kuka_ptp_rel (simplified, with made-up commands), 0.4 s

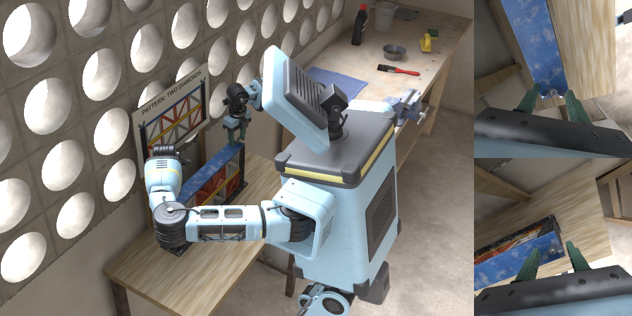R joints 90 39 -72 96 -99 101 66, 497 -213 226, 0 0 -100, -21 -98 0, 51. L joints 103 41 -90 95 -90 90 -66, 500 217 226, 0 0 -100, -87 50 0, 51. Torso joints 494. Base. Camera -373 1205 1453, 41 -67 -62, -85 -53 1

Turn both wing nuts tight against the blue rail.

R: PTP_REL {A1 1.14, A2 0.12, A3 -1.60, A4 -0.09, A5 0.76, A6 -0.96, A7 -44.06}
L: PTP_REL {A1 -0.69, A2 -0.17, A3 0.93, A4 -0.10, A5 -0.59, A6 0.80, A7 44.42}
